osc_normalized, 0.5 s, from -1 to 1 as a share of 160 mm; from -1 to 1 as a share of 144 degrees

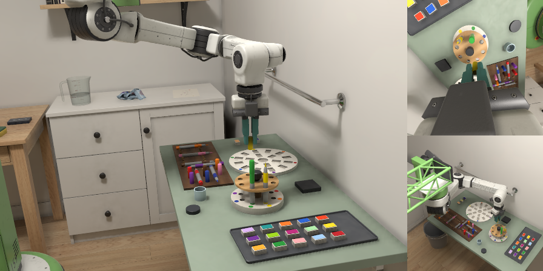R 716 -167 951, 0 1 -100, -98 19 0, 13. Base. Camera 402 -1223 1334, 16 93 -32, 98 -19 -5

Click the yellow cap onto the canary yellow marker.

[0.136, -0.323, -0.090, -0.001, 0.001, 0.035, 0.99, 0.000, 0.000, 0.000]
